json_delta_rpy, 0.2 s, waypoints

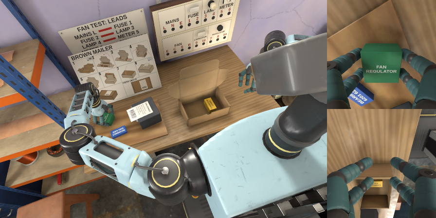R 398 -218 914, 0 21 -98, -100 0 0, 26, tips 19 -21 131, 19 21 131, -19 22 131, -19 -22 131. L 541 467 817, 0 0 -100, 87 -50 0, 54, tips 19 35 131, 19 -35 131, -19 -35 131, -19 35 131. Base. Camera -27 224 1559, 57 -6 -82, -28 -95 -12

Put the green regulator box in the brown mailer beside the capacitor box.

{"right": {"position": {"x": 0.1, "y": 0.1, "z": 0.0}, "rotation": {"roll": 0.1, "pitch": 0.0, "yaw": 0.0}, "index": {"index_x": 0.0, "index_y": 0.8, "index_z": -0.2}, "middle": {"middle_x": 0.0, "middle_y": -0.4, "middle_z": -0.4}, "ring": {"ring_x": 0.0, "ring_y": 0.3, "ring_z": -0.1}}, "left": {"position": {"x": 0.2, "y": 0.1, "z": 2.1}, "grip": 0.33, "thumb": {"thumb_x": 0.0, "thumb_y": -10.3, "thumb_z": -1.9}, "index": {"index_x": 0.0, "index_y": 17.0, "index_z": -3.0}, "middle": {"middle_x": 0.0, "middle_y": 17.6, "middle_z": -3.0}, "ring": {"ring_x": 0.0, "ring_y": -18.0, "ring_z": -3.0}}, "base": {"forward": 0.0, "left": -0.1, "turn_left": 0.0}}
